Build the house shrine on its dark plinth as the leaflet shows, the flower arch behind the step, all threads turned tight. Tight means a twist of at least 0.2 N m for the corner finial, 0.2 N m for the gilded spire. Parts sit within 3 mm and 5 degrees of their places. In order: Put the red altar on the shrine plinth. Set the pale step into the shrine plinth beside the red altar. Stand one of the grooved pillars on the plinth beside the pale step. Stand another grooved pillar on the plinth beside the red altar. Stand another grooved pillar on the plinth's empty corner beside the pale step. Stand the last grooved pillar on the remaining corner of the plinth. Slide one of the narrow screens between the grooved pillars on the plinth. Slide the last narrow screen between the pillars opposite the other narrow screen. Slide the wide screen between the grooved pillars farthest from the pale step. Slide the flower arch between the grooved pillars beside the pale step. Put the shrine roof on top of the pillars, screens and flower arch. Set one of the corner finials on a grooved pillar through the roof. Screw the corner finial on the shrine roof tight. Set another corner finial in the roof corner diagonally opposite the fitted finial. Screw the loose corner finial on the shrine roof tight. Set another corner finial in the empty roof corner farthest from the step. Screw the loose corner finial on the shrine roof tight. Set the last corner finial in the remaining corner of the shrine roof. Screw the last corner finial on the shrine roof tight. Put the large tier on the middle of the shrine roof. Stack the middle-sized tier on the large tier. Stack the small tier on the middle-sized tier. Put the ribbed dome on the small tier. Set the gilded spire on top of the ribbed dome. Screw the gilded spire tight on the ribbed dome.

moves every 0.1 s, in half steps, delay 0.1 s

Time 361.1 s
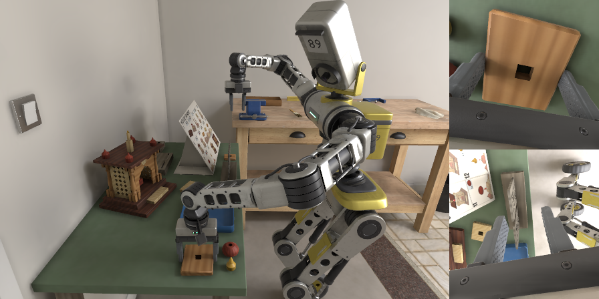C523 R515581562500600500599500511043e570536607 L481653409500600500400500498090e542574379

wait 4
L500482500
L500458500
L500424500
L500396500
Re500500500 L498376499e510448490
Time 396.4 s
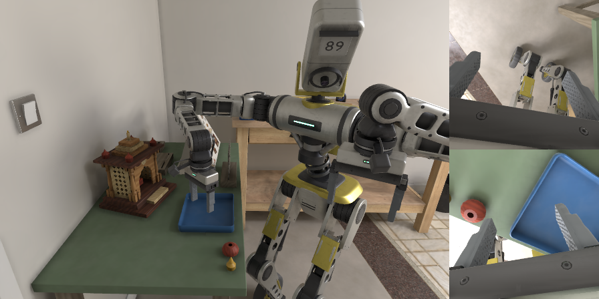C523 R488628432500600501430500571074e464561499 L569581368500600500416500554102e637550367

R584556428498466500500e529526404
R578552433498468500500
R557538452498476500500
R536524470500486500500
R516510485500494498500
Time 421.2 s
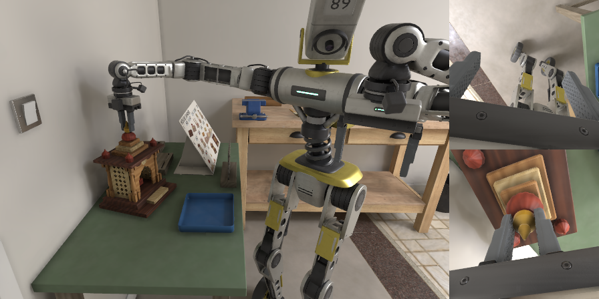C523 R410583498500600500592500460026e467534542 L570557368500600500416500554102e637527366

R502502498500400500508
R500502498500378498500
R500500500500378498500
R500500500500380500500
R500500500500380500500e500492498
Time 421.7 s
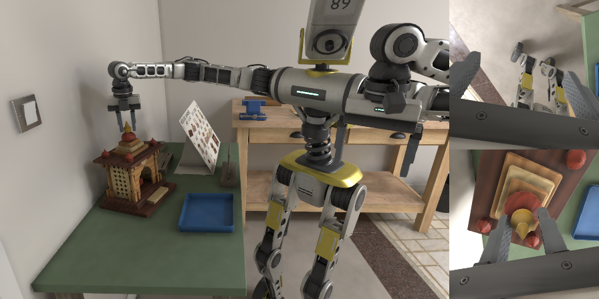C523 R411584497500600500588500548034e467535541 L570557368500600500416500554102e637527366

R500498500500380500500
R498498500500380500500
R500500500500380500500
R500500500500380500500
R500500500500378498500
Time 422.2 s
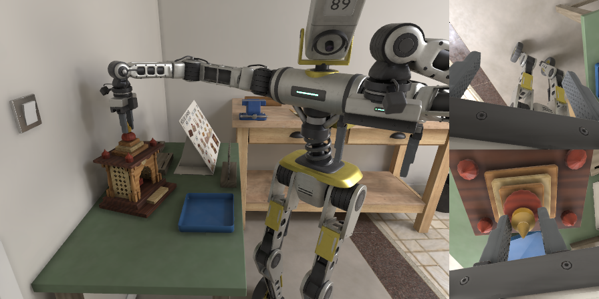C523 R410583497500600500495500600034e467534541 L569557368500600500416500554102e637527366

R500500500500378498500
R500500500500380500500
R500500500500380500500
R500500500500380500500e498496498
R500500500500380500500
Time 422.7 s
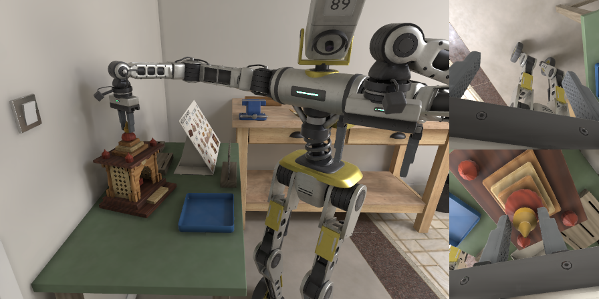C523 R410583497500600501408500539034e467535541 L570557368500600500416500554102e637527366

R500500500500380498500
R500502500500380498500
R500500500500380500500
R500498500500380500500
R500500500500378498500e502492500
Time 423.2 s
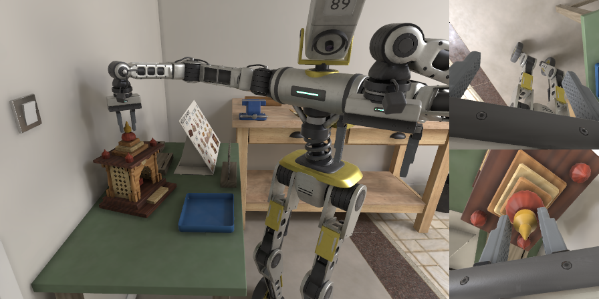C523 R410583497499600500424500435034e467535541 L569557368500600500416500554102e637527366

R500500500500378498500
R498500500500380500500
R500500500500396500466
R500500500500478500500
R500500500500568500500
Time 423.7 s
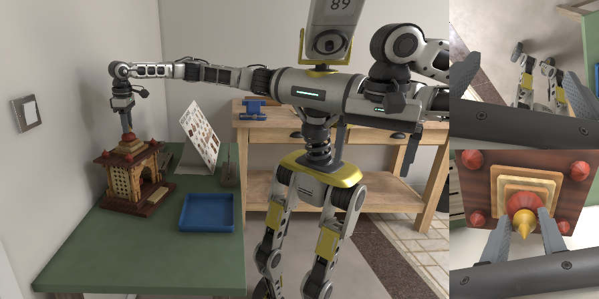C523 R410583497500600500513500401026e467535541 L569557368500600500416500554102e637527366

R500500500500612500500
R500500500500620500500
R500500500500622500500
R500500502500622500500e500494500
R500500502500620502500
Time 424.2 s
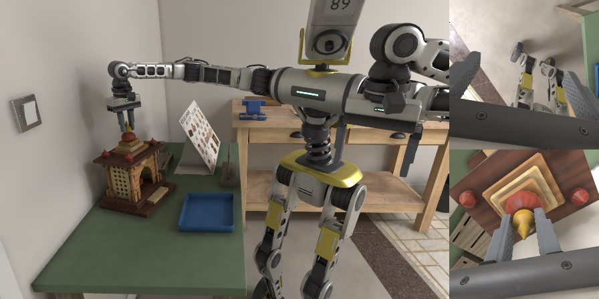C523 R410583497500600500422500438026e467535541 L569557368500600500416500554102e637527366

R502500502502620502500
R502500502500622500500
R502500502500622500500
R502500502500620500500
R502500502502620500500
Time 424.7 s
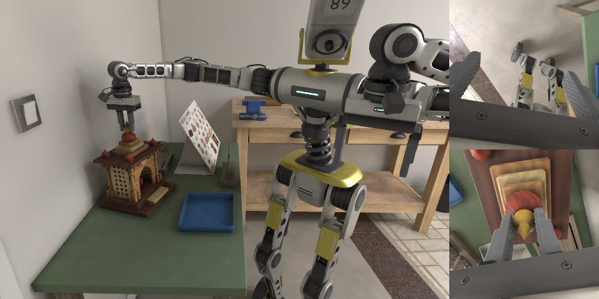C523 R410583497500600500410500543026e467535541 L569557368500600500416500554102e637527366

R502500502502620500500e502492500
R504500501500620500500
R504500501500620500500
R504500501502620500500
R504500501502622500500
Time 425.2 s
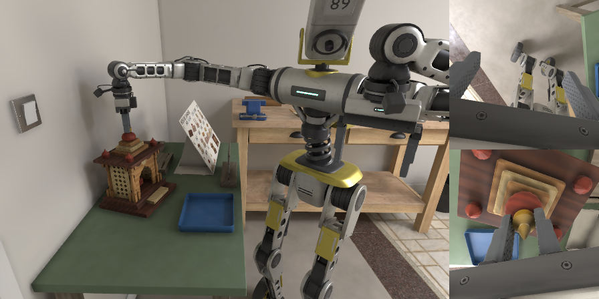C523 R410583497500600500487500599026e467534541 L569557368500600500416500554102e637527366

R504500499500622500500
R502500500500620498500
R502500500500620498500e500494498
R502500500502620500500
R502500500502620500500
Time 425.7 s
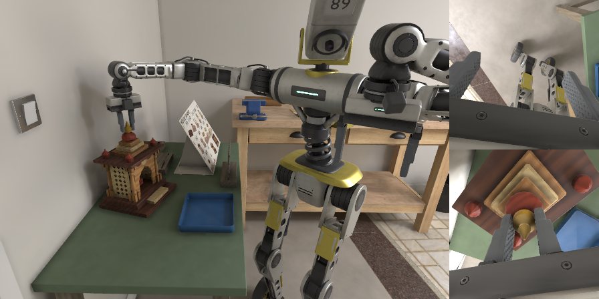C523 R410583497500600499589501545026e467534541 L570557368500600500416500554102e637527366

R502500498500620498500
R502500498500612498500
R502500498500572500500
hold
R500500498
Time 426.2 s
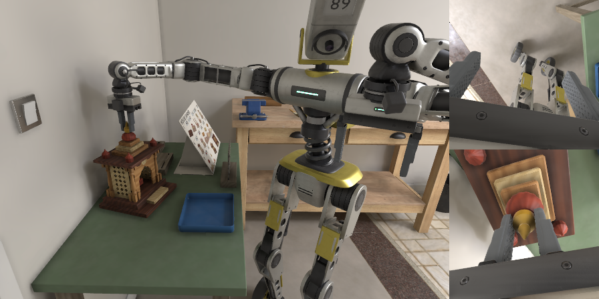C523 R410583497500600500592500462026e467534541 L569557368500600500416500554102e637527366

hold
R500500498500492500510
R500500498500450500508
R500500498500406498500
R500500500500384498500e502498500
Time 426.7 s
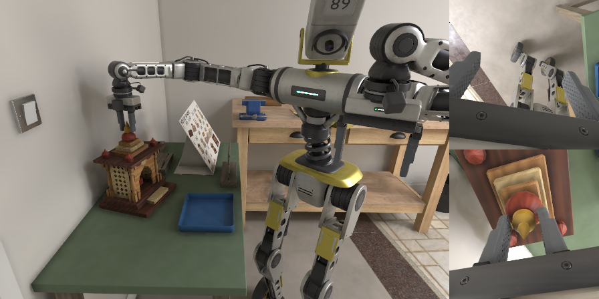C523 R410583497500600500597500474034e467534541 L570557368500600500416500554102e637527366

R500502502500380500500
R500500502500378500500
R500500500500380500500
R500500500500380500500
R500500500500380500500e500496500
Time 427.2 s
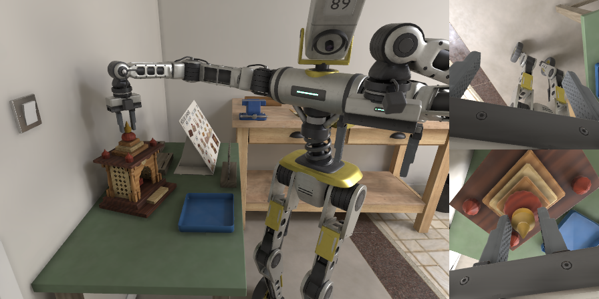C523 R410583497500600500567500574034e467535541 L570557368500600500416500554102e637527366

R500500500500380498500
R500500500500378498500
R500500500500378500500
R500500500498380500500
R500500500498380500500
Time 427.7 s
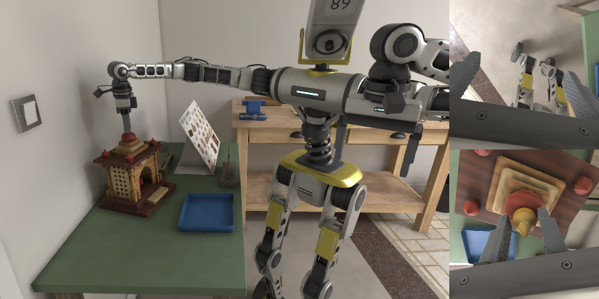C523 R410584497500600501452499588034e467535541 L569557368500600500416500554102e637527366

R500500502500380500500e503494504
R500500500500380500500
R500498498500380500500
R500500500500380500500
R500500500500380498500
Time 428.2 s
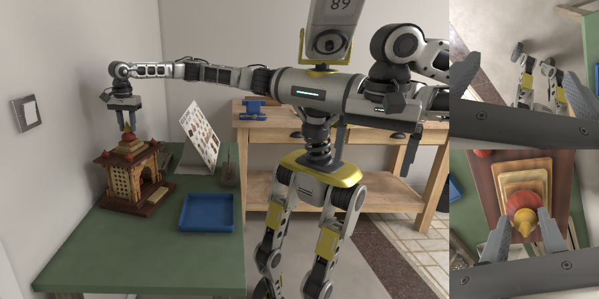C523 R410583497499600500400499507034e467534541 L570557368500600500416500554102e637527366

R500502500500380498500
R500500500500378500500
R500500500500378500500
R500500500500380500500e502494502
R500500500500380500500
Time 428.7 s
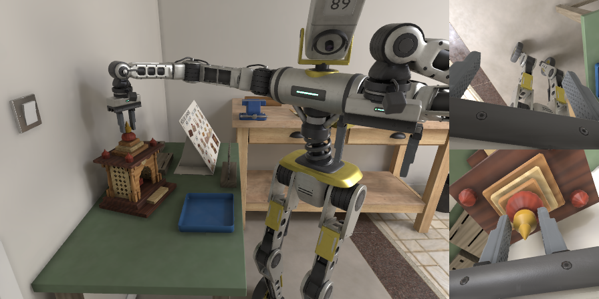C523 R410584497500600500460500408034e467535541 L570557368500600500416500554102e637527366

R500498500500396500466
R500500500500478500500
R500502500500568500500
R500502500500612500500
R500502500500620500500
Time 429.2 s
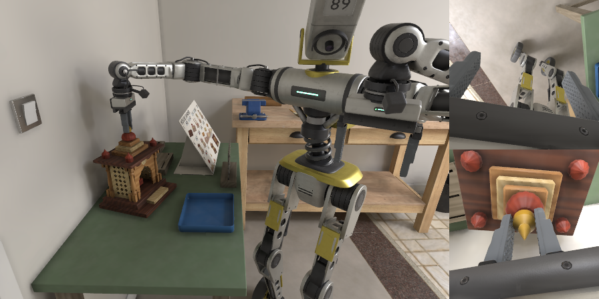C523 R410583497499600500478500403026e467535541 L570557368500600500416500554102e637527366

R500502500500622500500
R500502502500622500500e500494500
R500502502500620500500
R500502502500620500500
R502502502502620500500
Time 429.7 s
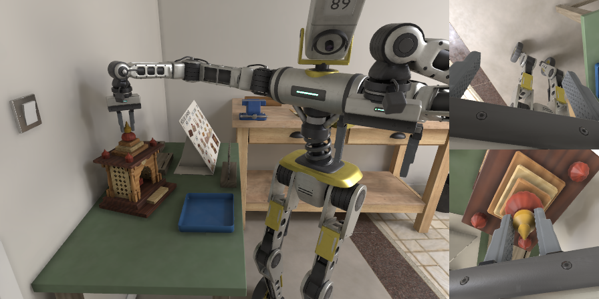C523 R410583497500600500403500477026e467534541 L569557368500600500416500554102e637527366

R503502504502622500500
R503502504500622500500
R503502504500620500500
R505502503502620500500e502492502
R505502503502620500500
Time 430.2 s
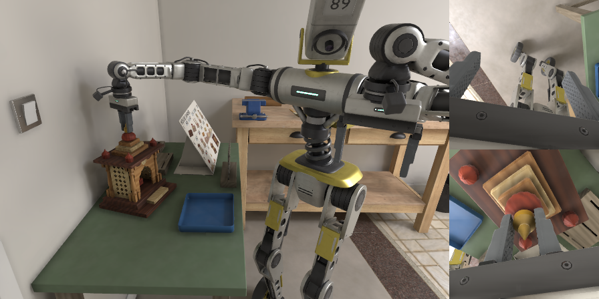C523 R410583497500600500429500570026e467535541 L569557368500600500416500554102e637527366

R504502501502620498500
R504502501500622498500
R504502501500622500500
R504502501500620500500
R504502499500620500500
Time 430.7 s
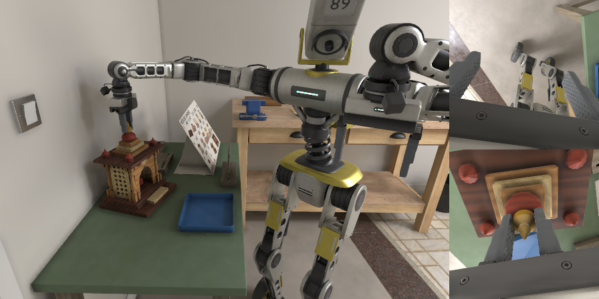C523 R410583497500600500542500591026e467534541 L569557368500600500416500554102e637527366

R502502500500620498500
R502502500500620498500e500492498
R502502498500620498500
R502502498502620498500
R502502498502612498500
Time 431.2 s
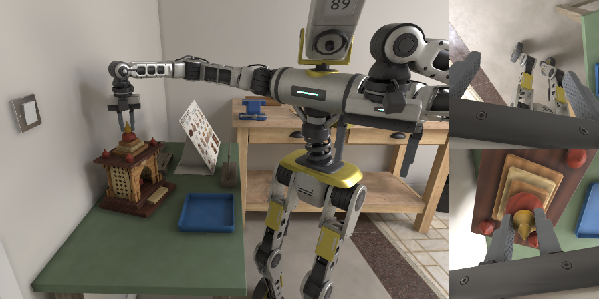C523 R410583497500600499600500502026e467534541 L570557368500600500416500554102e637527366

R502502498500572500500
hold
R500502498500504500500
hold
hold
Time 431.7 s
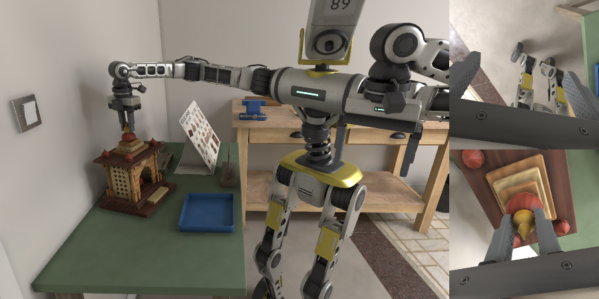C523 R410584497500600500592500460026e467534541 L570557368500600500416500554102e637527366

R500502498500450500510
R500502498500400500508
R500500498500380500500
R500498500500378500500
R500500500500378500500
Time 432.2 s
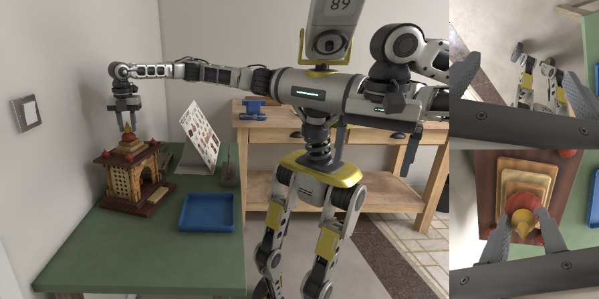C523 R410584497500600500596500527034e467535541 L570557368500600500416500554102e637527366

R500500500500380498500e499492496
R500500500500380498500
R498498500500380500500
R500502502500380500500
R500500500498380500500
